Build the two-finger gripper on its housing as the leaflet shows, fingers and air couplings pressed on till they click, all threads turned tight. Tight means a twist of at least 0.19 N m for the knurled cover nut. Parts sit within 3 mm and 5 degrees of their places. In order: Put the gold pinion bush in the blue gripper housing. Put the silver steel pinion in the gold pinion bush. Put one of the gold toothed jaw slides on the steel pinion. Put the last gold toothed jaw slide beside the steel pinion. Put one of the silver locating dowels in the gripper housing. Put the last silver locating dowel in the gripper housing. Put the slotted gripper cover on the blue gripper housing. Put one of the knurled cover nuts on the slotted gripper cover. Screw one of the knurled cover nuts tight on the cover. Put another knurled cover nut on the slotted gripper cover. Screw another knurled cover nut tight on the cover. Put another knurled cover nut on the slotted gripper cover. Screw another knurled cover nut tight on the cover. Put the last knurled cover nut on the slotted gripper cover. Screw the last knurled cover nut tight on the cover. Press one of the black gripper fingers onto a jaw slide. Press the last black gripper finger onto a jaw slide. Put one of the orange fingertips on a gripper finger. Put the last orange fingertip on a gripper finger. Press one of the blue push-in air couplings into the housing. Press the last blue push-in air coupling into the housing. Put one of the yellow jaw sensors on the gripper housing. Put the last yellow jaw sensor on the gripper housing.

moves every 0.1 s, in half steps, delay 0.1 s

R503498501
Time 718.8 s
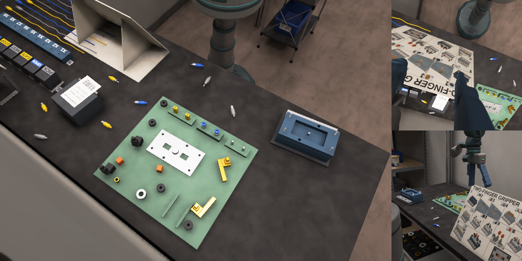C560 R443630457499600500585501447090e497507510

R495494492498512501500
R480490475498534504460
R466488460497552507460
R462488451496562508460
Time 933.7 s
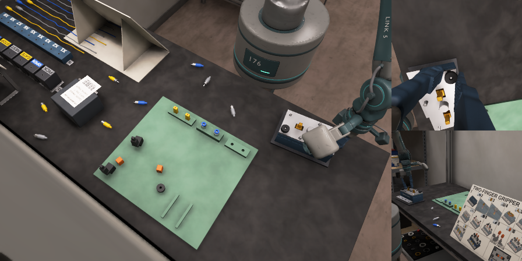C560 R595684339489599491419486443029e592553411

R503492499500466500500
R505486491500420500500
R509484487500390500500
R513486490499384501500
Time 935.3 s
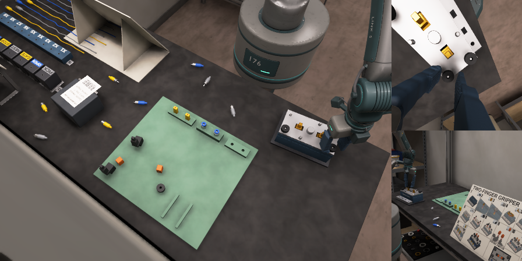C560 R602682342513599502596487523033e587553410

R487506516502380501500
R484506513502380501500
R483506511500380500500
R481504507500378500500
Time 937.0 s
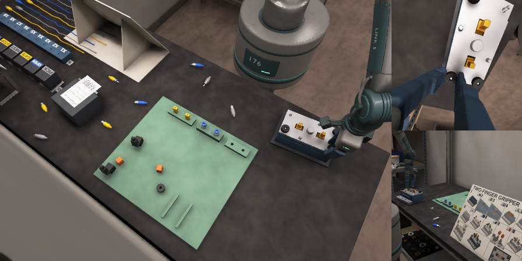C560 R600684343507599511557487581023e588556407

R506496494501616499500
R505496493501616498500
R501496492501618498500
R500496492500618498500
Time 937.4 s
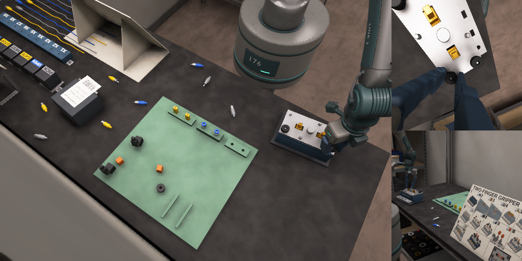C560 R601684341513599502598487515023e587554408

R496496492500618498500
R494496493500618498500
R491496495499618498500
R490496497499614498500
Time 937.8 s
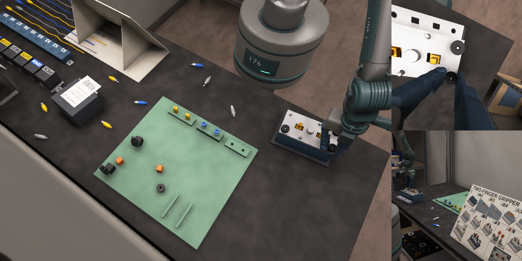C560 R600684338511599491578486439023e587553410

R490496499500598500500
R492496502500580500500
R492496503498570499500
R493496504500568500500
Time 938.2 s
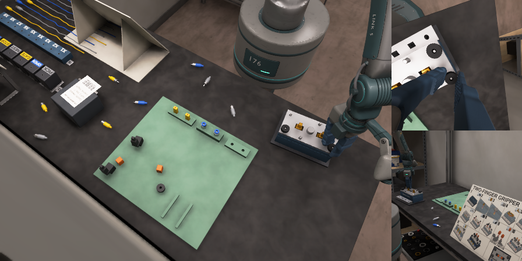C560 R599684337503599486526486405023e588552412

R491496505500568500500
R492496506500564500500
R494496504500544500500
hold
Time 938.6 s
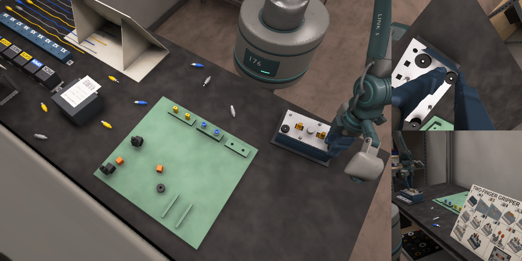C560 R597684337497599486484486402023e590552412

hold
hold
R499498504498504499510
R499498504498504499504
R499496504
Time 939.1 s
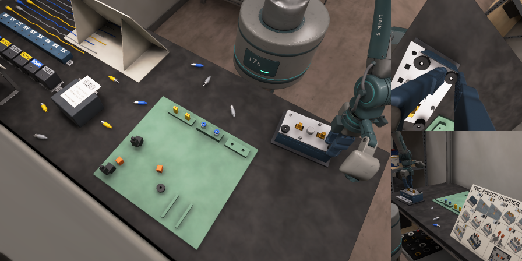C560 R597684337497599486480486403023e590552412

R499496502
R499484502
R499462502
R483446498500496500505
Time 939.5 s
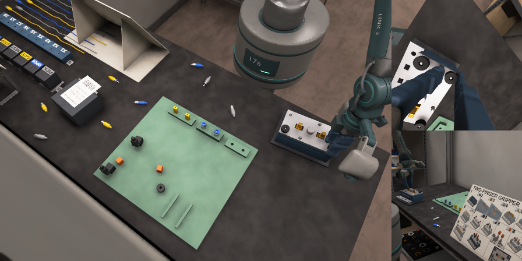C560 R597683337497599486479485403027e590551412

R450444493502488499500
R413462486502480499500
R388482479502476500500
R377500477500474500500
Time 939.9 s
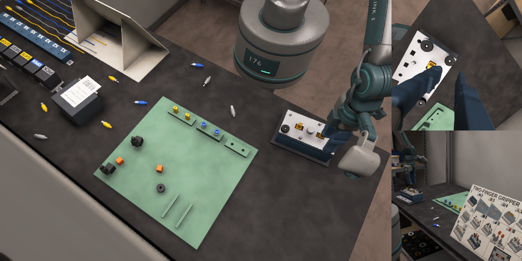C560 R588674336498599486487486402032e585548416

R374510478500472502500
R371510478500472502500
R373510479500474502500
R372510479500474500500
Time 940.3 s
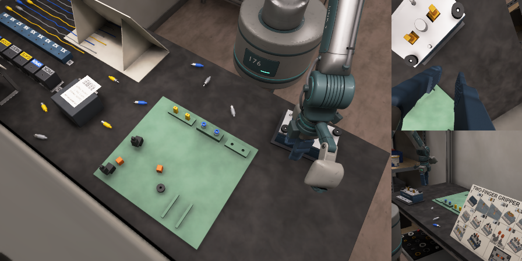C560 R562675331501599487506487401032e572551412

R373510479498474500500
R372510479498474500500
R374510477498474502500
R374512477500474502500
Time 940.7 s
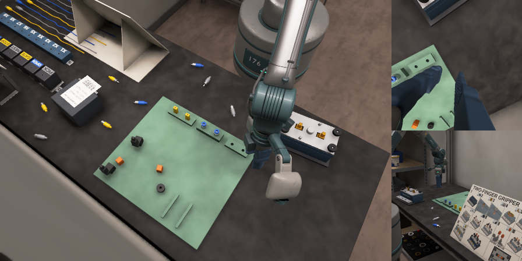C560 R536678326504599488524487404032e558558407

R374512477500474502500
R373510478498474501500
R374510478497474501500
R373510478497474501500
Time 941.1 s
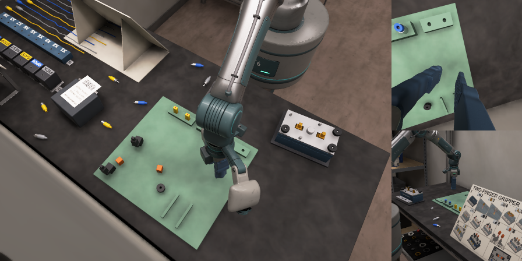C560 R510681321506599489542487410032e544569402

R374514477498474499500
R382520479498474499500
R397530482497476501500
R425538487497482501500
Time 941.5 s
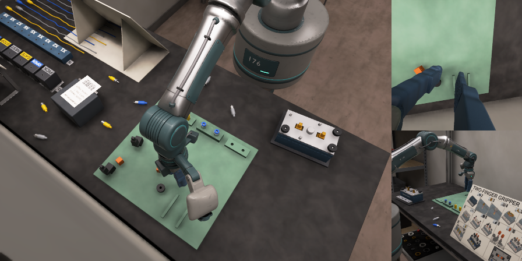C560 R484684316509599490558487420032e529589398

R460546494499490502500
R487538498499494502500
hold
hold
